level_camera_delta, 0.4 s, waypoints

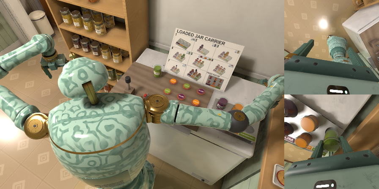R 578 853 516, 0 100 0, 96 0 28, 52. L -468 720 685, 0 100 0, 99 0 15, 110. Base. Camera 968, -3 80 60, 100 4 0

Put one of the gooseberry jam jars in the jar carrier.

R498515501500500500486 L500500500 B500500500
